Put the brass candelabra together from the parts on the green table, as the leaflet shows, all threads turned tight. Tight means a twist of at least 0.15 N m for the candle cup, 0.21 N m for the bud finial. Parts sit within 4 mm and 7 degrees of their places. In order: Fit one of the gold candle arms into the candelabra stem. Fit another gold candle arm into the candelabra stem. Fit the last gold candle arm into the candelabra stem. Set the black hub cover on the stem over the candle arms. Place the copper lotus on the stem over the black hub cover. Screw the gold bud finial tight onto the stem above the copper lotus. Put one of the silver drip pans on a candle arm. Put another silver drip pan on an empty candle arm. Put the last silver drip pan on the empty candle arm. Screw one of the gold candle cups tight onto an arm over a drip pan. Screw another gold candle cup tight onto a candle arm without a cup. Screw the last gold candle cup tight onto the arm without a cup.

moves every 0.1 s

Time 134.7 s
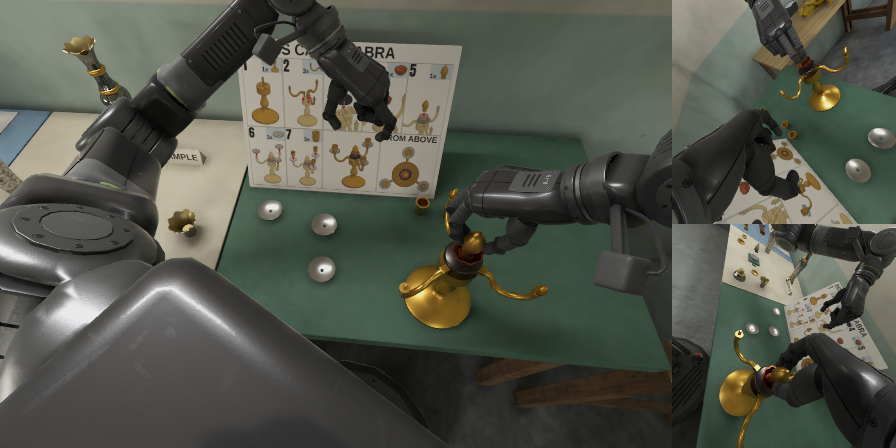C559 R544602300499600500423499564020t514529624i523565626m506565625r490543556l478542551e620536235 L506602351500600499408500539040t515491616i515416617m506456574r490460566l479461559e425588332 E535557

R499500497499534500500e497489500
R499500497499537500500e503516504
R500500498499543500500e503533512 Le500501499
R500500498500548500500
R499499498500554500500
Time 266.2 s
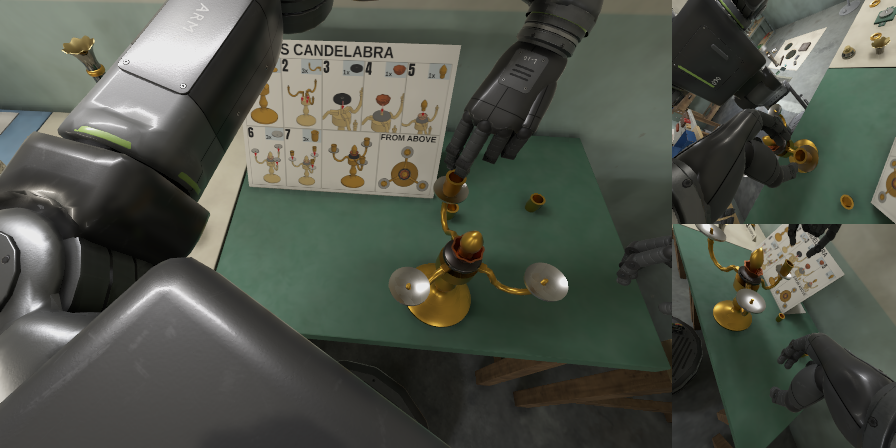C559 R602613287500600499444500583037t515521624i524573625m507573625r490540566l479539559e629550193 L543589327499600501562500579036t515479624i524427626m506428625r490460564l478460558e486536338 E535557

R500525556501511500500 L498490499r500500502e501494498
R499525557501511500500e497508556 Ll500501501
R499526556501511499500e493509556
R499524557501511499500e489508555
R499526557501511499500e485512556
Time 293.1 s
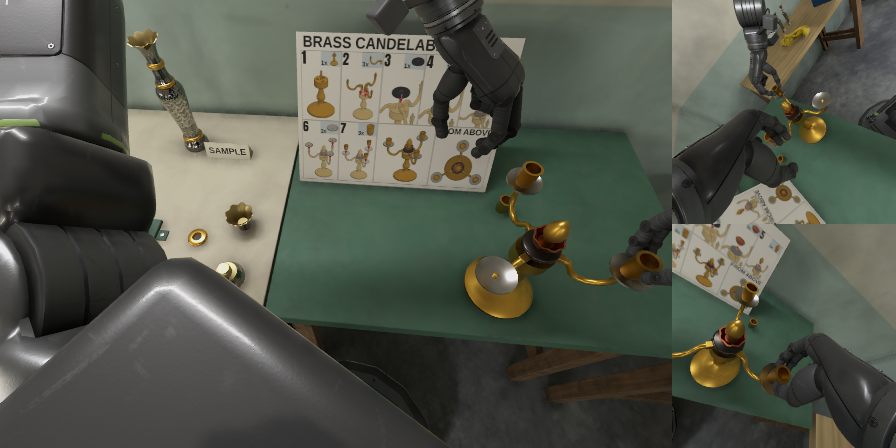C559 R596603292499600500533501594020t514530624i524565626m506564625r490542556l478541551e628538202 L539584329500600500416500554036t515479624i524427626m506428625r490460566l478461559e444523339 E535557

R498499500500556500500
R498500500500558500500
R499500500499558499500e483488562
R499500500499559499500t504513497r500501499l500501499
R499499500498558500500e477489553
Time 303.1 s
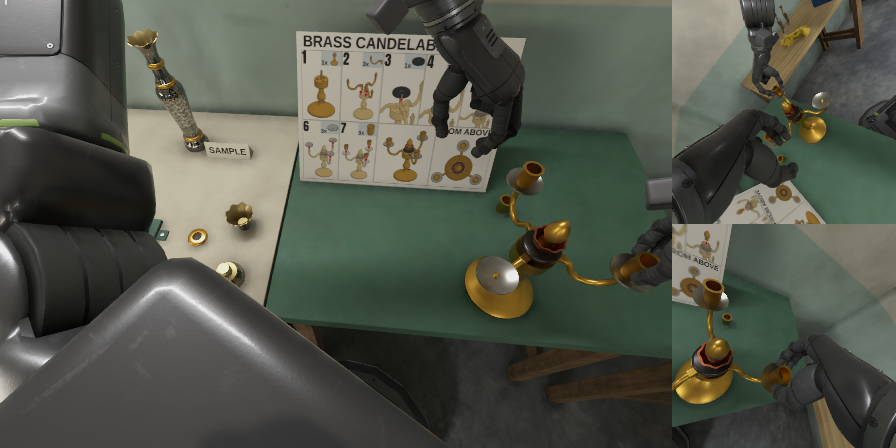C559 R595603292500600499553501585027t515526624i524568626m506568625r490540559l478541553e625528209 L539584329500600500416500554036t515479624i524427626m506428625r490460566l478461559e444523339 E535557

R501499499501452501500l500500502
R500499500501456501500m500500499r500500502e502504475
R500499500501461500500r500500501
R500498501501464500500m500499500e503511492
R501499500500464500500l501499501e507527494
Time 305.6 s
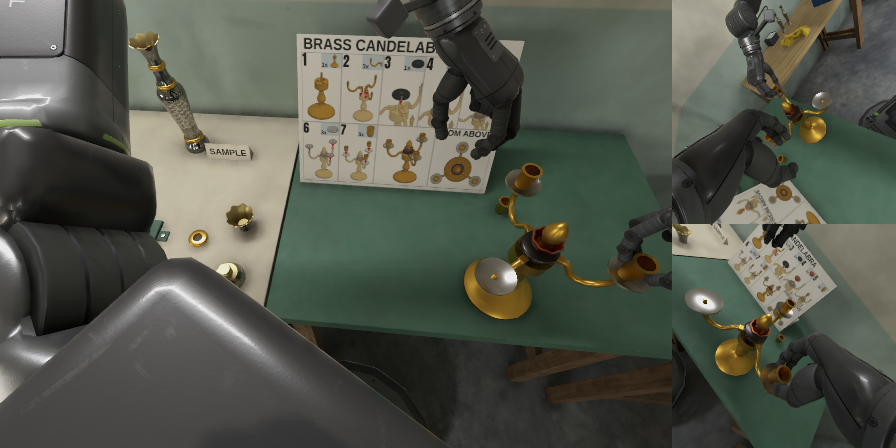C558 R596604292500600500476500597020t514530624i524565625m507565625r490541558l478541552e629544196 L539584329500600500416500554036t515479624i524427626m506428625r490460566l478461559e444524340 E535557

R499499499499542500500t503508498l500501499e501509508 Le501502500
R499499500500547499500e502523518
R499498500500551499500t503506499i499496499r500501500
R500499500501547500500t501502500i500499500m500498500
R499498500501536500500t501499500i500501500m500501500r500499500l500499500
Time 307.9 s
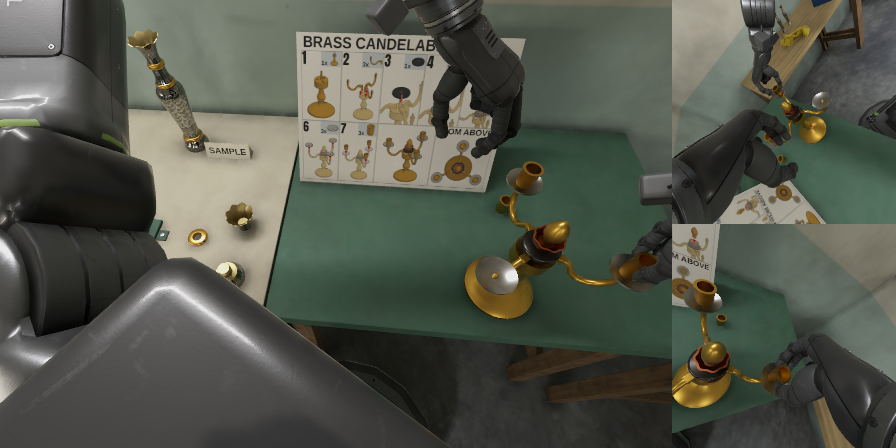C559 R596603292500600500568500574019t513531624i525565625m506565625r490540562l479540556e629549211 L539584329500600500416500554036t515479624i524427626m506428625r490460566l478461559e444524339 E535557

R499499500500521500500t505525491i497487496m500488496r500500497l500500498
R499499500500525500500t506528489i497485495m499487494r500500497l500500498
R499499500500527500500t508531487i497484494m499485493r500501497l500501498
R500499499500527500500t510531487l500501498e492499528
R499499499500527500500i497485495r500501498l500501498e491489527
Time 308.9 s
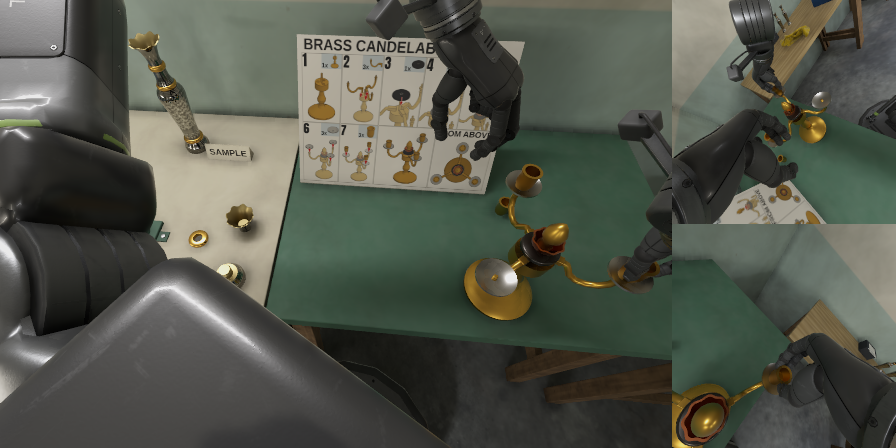C559 R596604292500600501599500514017t507532623i524562625m506565625r490542556l478542551e623544230 L539585329500600500416500554036t515479624i524427626m506428625r490460566l478461559e445524339 E535557

Rt516526490r500502499
Rt516526490
R500499499499501500500t515525491i497489496e499495502
R500499499499506500500t515525491m499487495e496492507
R500499499500512500500t513525491e494488511
R500499498500516500500e492485512 Le501499500
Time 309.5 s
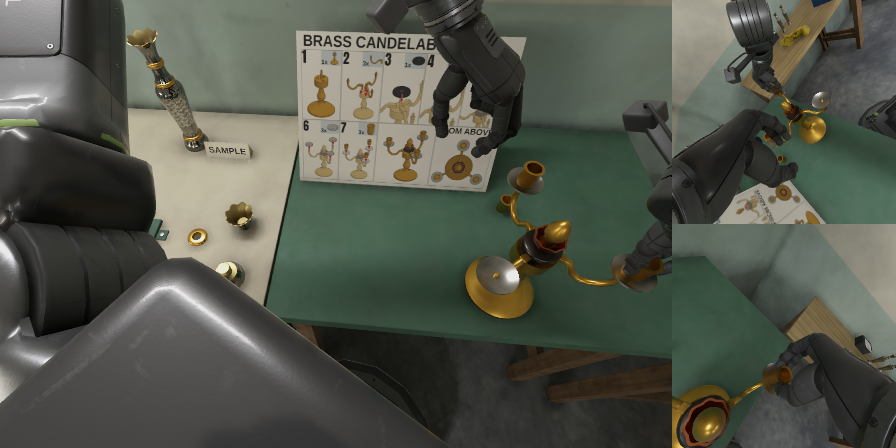C559 R595603292500600500600500507018t511531624i524563625m506565625r490543556l478542551e622540232 L539583329500600500416500554036t515479624i524427626m506428625r490460566l478461559e444524339 E535557

R500499498500516500500e491484512
hold
R500499498500505500500
Rt514526490m499486494
hold
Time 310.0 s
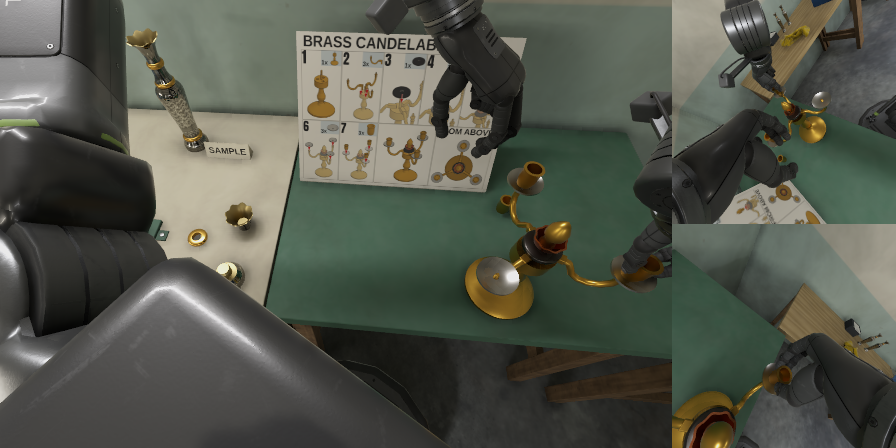C559 R595603292500600500600500493018t511531624i524563625m506565625r490543556l478542551e619536235 L539584329500600500416500554036t515479624i524427626m506428625r490460566l478461559e444524339 E535557

hold
Rt507514496i499494498m500493497e499495500
R500498498t499500500i500499500m501500500
Rt500499500i500501500m500501500
Rt500499500i499502500m500501500
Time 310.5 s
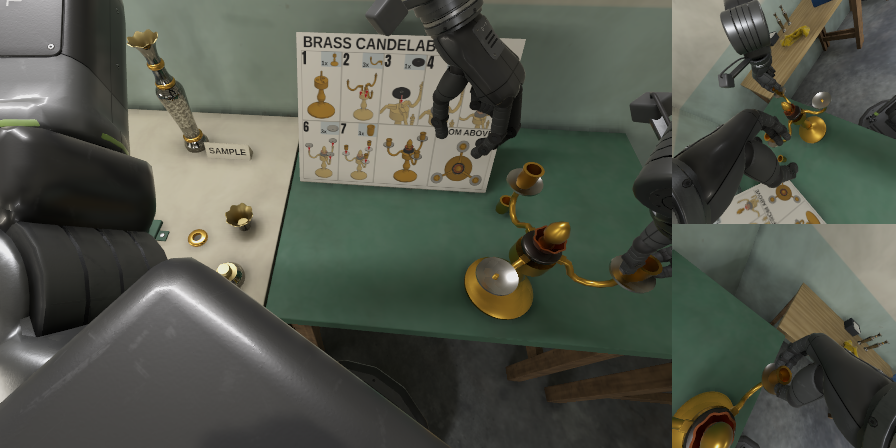C559 R596603292500600500600500493021t510529624i525564625m507566625r490543556l478542551e619535235 L539584329500600500416500554036t515479624i524427626m506428625r490460566l478461559e444524339 E535557

Rt501499500i499502500m499502500
Rt501498500i500502500m500503500
Rt503495500i500504500m500504500r500498504l500499503
Rt503496500i500505500m500501500r500499503
Rt503498500i499503500r500498507l501498506
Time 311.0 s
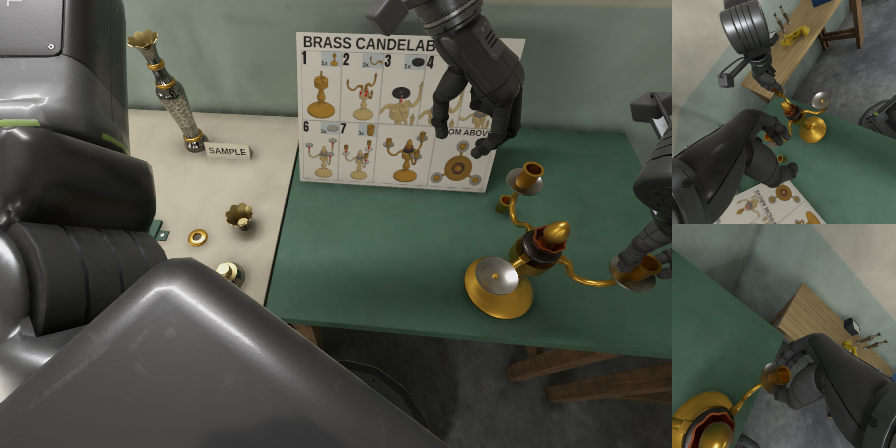C559 R596603292500600500600500493030t513524624i524569625m506570625r490542558l478541553e619535235 L539584329500600500416500554036t515479624i524427626m506428625r490460566l478461559e444524339 E535557

R500497499t502497500i500503500m500502500r500499504e498493500
R500494499i500502500r500500504l500500503e497490500
R499490502500497500500r500500502l500500502e495484500
R498487507500493500500r500500502l500500502e495485500
R497486515500486500500t500499500i500501500m500501500e495485500
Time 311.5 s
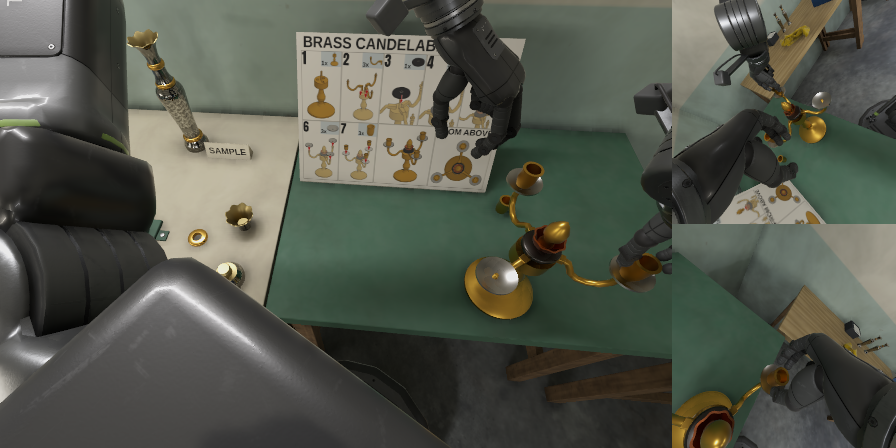C559 R595600293500600500600500496036t515522624i524572625m506572625r490541564l478539558e617530235 L539584329500600500416500554036t515479624i524427626m506428625r490460566l478461559e444524339 E535557

R495488523500479500500t500499500r500500501
R494495530500472500500r500499501
R494504534501466500500
R494514535501463500500r500499501
R494521533501461500500e505513499
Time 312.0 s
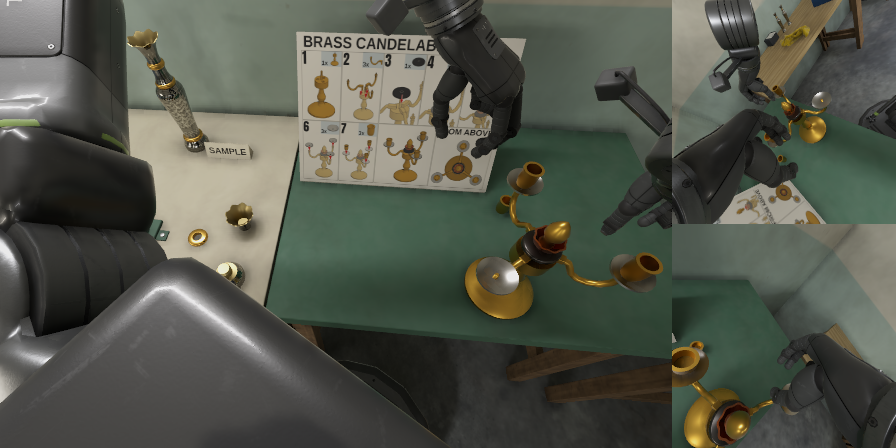C559 R593600307500600499591501542037t515521624i524573625m506573626r490540566l478539559e617530236 L539584329500600500416500554036t515479624i524427626m506428625r490460566l478461559e444524339 E535557

R494527531501461500500
R495529529501462501500
R495531528501462501500
R495531528501462501500e503521503
R495532528501461500500e500518507
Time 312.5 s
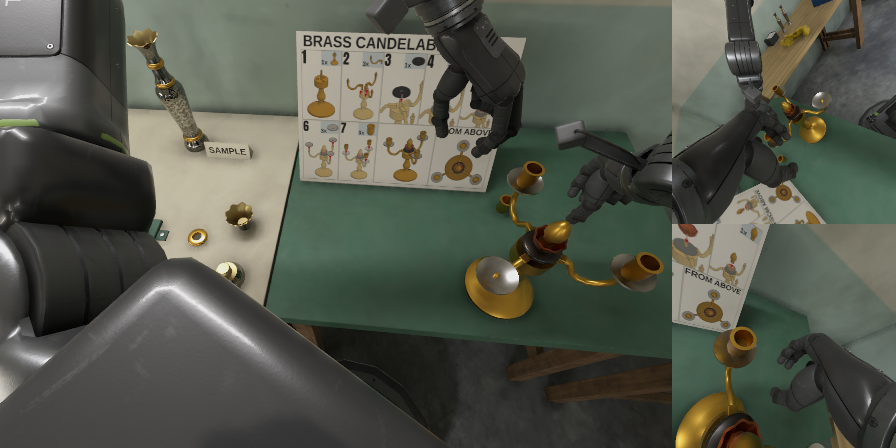C559 R590614322500600499547501588037t515521624i524573625m506573626r490540566l478539559e619539237 L539584329500600500416500554036t515479624i524427626m506428625r490460566l478461559e444524339 E535557

R494531529501461500500
R495531526501463501500
R495527525501467501500
R496525523501470500500
R496523522501471500500
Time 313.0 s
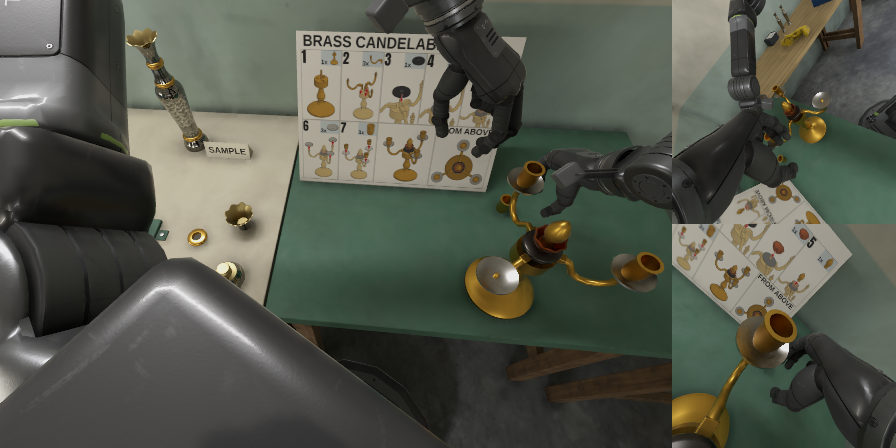C559 R587628335500600498490502599037t515521624i524573625m506573626r490540566l478539559e616548244 L539583328500600500416500554036t515479624i524427626m506428625r490460566l478461559e444524339 E535557

R496521521502472500500
R497522521501472500500e487551514
R496522521501472500500
R497522519501473500500
R497516514501479500500
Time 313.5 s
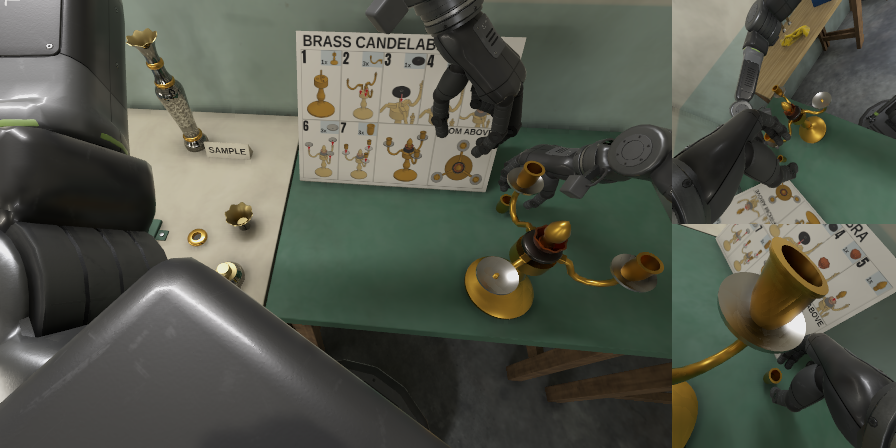C559 R586639346500600499447501585037t515521624i524573625m506573626r490540566l478539559e608569253 L539583328500600500416500554036t515479624i524427626m506428625r490460566l478461559e444524339 E535557

R498510508501486500500
R499503503
R500501500
hold
hold
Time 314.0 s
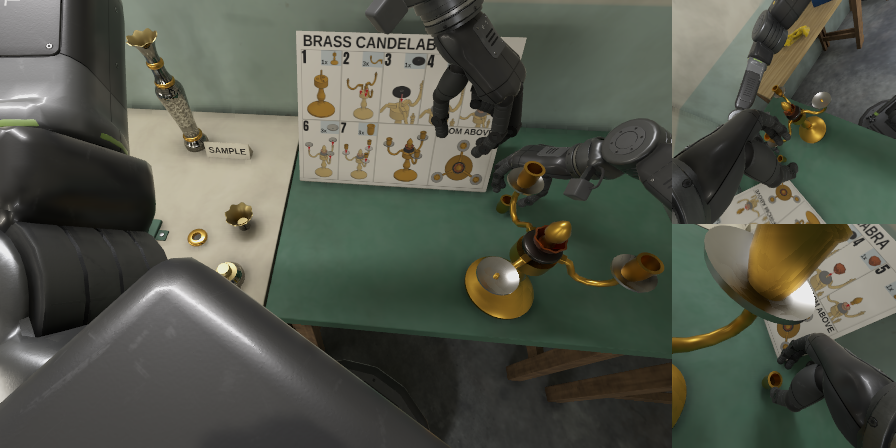C559 R585642348500600500437500578037t515521624i524573625m506573626r490540566l478539559e603574257 L539583328500600500416500554036t515479624i524427626m506428625r490460566l478461559e444524339 E535557

hold
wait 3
R501498498
hold
hold
R500499499500499500500
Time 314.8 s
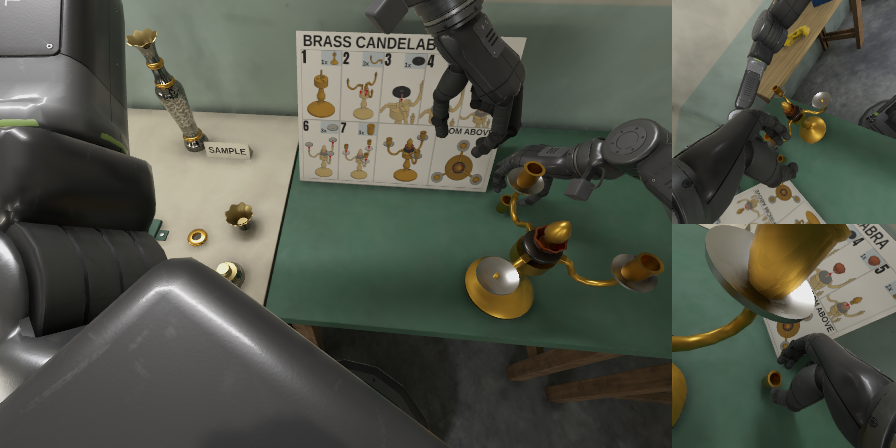C559 R585641348500600500437500578037t515521624i524573625m506573626r490540566l478539559e603573256 L539583328500600500416500554036t515479624i524427626m506428625r490460566l478461559e444524339 E535557

hold
R500501499
R500505499
R500510499
R500515500i500499500m500499500
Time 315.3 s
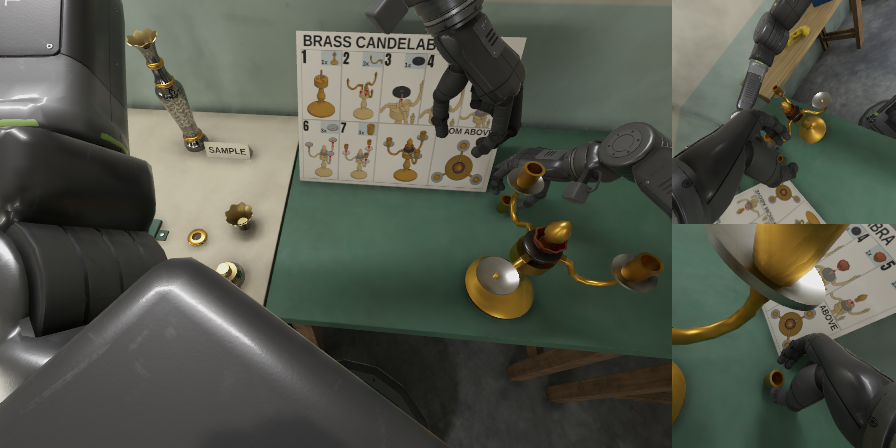C559 R585644348500600500436500577037t515521624i524573625m506573626r490540566l478539559e602575257 L539583328500600500416500554036t515479624i524427626m506428625r490460566l478461559e444524339 E535557

R501515499t500506500i500494500m500493500
R501511499t500512500i500488500m500488500
R500506499501500499500i500488500m500487500
Rt500508500i500494500m500494500
Rt501507498i499497499m500497498
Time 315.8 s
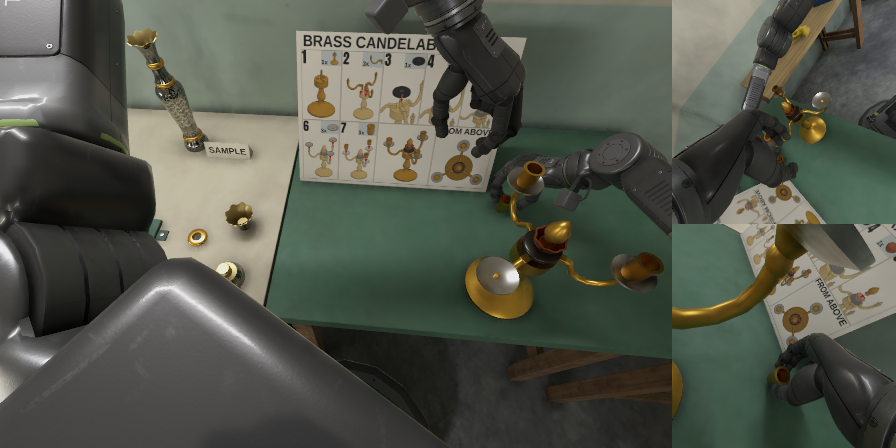C559 R585648349500600501436500577021t514527625i525563626m507563627r490540566l478539559e600578258 L539583328500600500416500554036t515479624i524427626m506428625r490460566l478461559e444524339 E535557

Rt502520493i498492496m499492495r500501498l501500498
Rt504530488i497486495m499486493r500500497
Rt504532487i497484494m499484493r500500497l501500497
Ri497483494r500500497
Rr500500497l500500498
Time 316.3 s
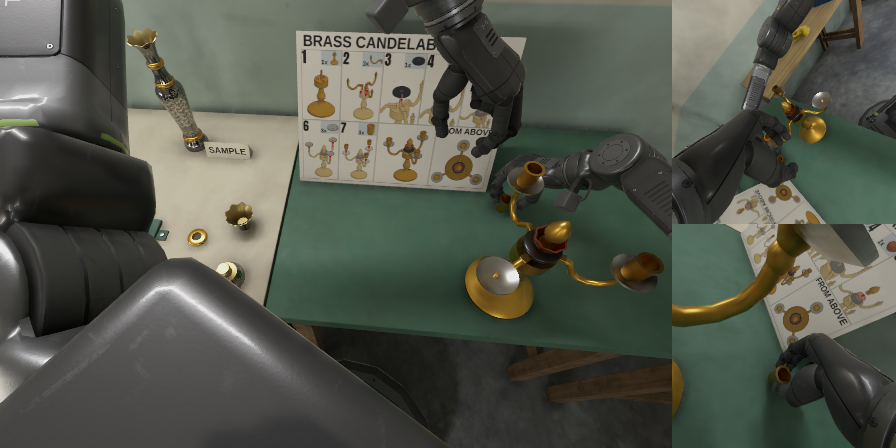C559 R586649349500600500436500577018t515530624i524563625m506563625r490540562l479540556e600578258 L539583329500600500416500554036t515479624i524427626m506428625r490460566l478461559e444524339 E535557

Rr500500497l500500498
Rr500500497l500500498
hold
Rr500501497l500501498
hold
R500499498
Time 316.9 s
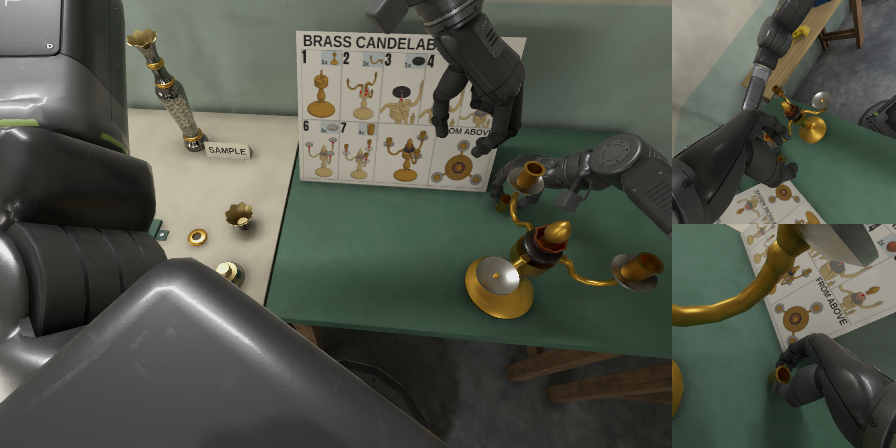C559 R586649349500600500436500577018t515530624i524563625m506563625r490541558l479540552e600578258 L539583329500600500416500554036t515479624i524427626m506428625r490460566l478461559e444524339 E535557

R500496499t503531487r499501499l500501499
R500492499
R500483499
R500473498r500501499l500501499e509483498
R500461498e512475496
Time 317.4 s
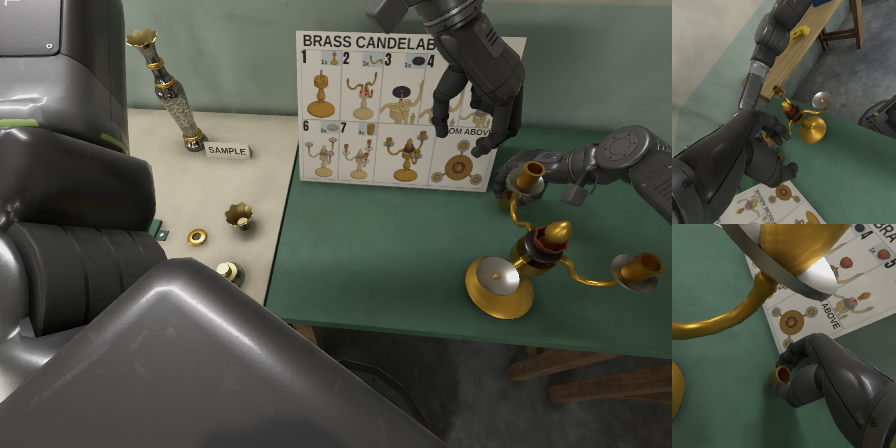C559 R585644348501600500436500577018t514530624i524563625m506563625r490542557l478542551e602575257 L539583328500600500416500554036t515479624i524427626m506428625r490460566l478461559e444524339 E535557

R500451499e512471497
R499444499e511470497
R500440499e509468498
R500438499e507467498
R500440499e504469499
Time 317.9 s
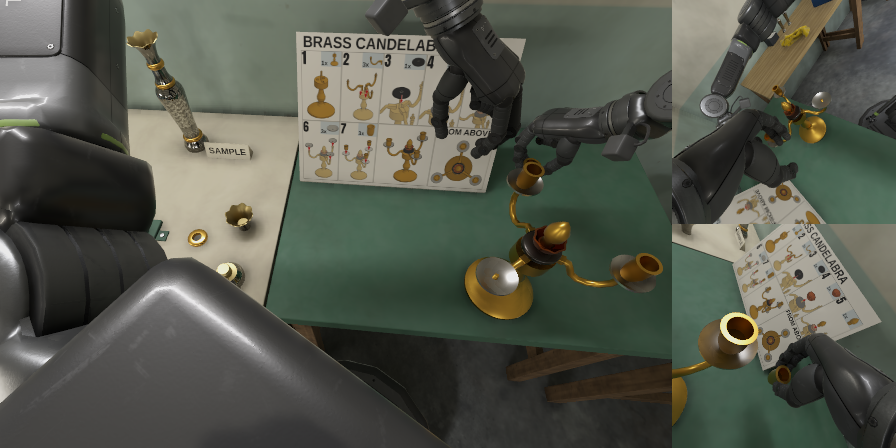C559 R586621349501600501436500577018t514530624i524563625m506563625r490542556l478542551e608560255 L539584329500600500416500554036t515479624i524427626m506428625r490460566l478461559e444524339 E535557

R499446499e502473499
R499455499e500478499
R500468498e499484502
R500478499
R500489499
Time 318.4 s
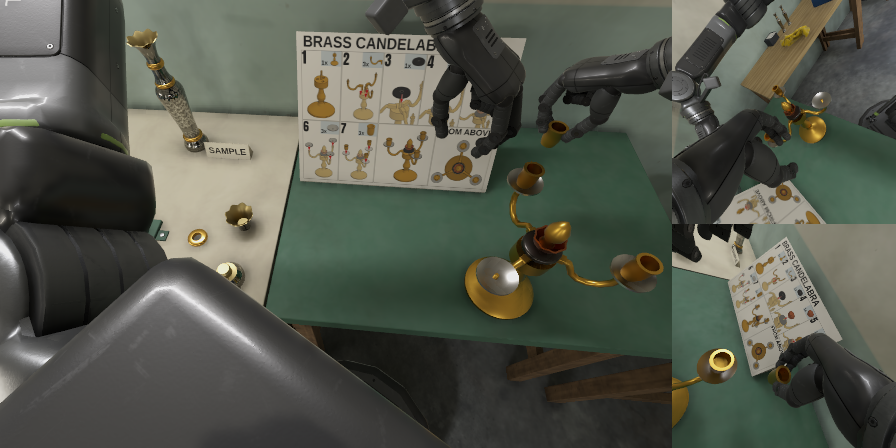C559 R586599349501600500436500577018t514530624i524563625m506563625r490542556l478542551e608550254 L539584329500600500416500554036t515479624i524427626m506428625r490460566l478461559e444524339 E535557

hold
hold
B499501500
R500499498 B493508500
B483519500
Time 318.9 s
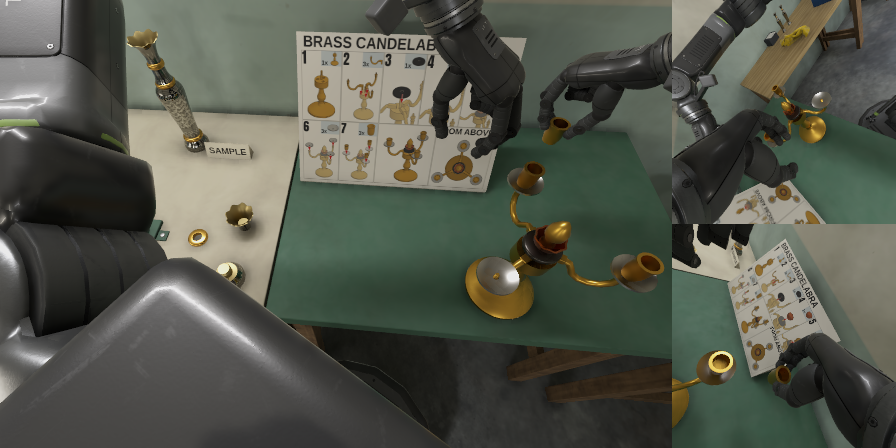C559 R585598349500600500436500577018t514530624i524563625m506563625r490542556l478542551e607549254 L539584328500600500416500554036t515479624i524427626m506428625r490460566l478461559e443524339 E535557

R497497498500500500500 B473531500
B466538500
B464541501
B466538501
R503501500 B474530500
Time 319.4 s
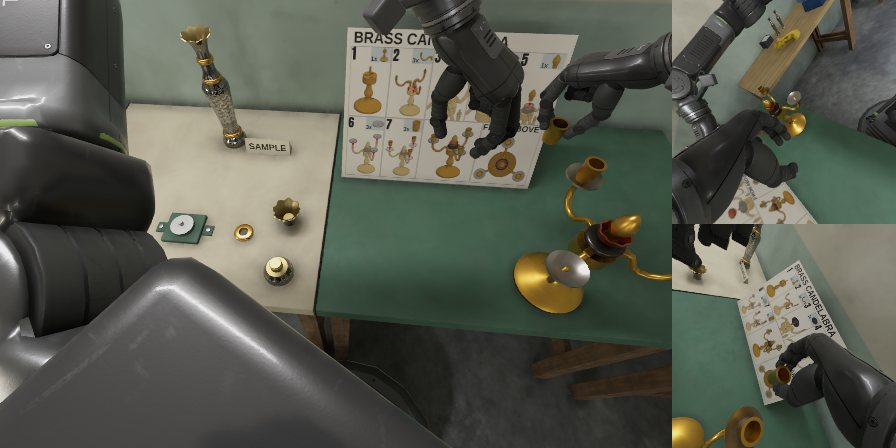C559 R586597348501600500436500577018t514530624i524563625m506563625r490542556l478542551e610549254 L539583328501600500416501554036t515479624i524427626m506428625r490460566l478461559e446524339 E535557

B484518500
hold
hold
hold
hold
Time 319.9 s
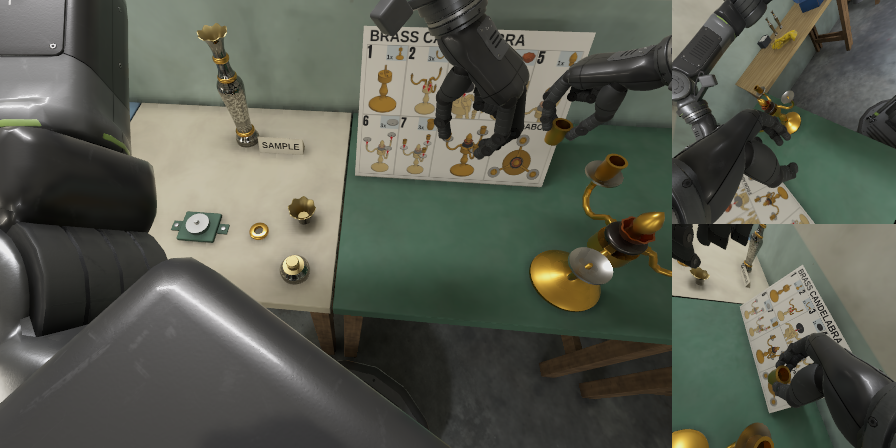C559 R586598348500600500436500577018t514530624i524563625m506563625r490542556l478542551e608550254 L539584328500600500416500554036t515479624i524427626m506428625r490460566l478461559e444524339 E535557

hold
hold
hold
hold
hold
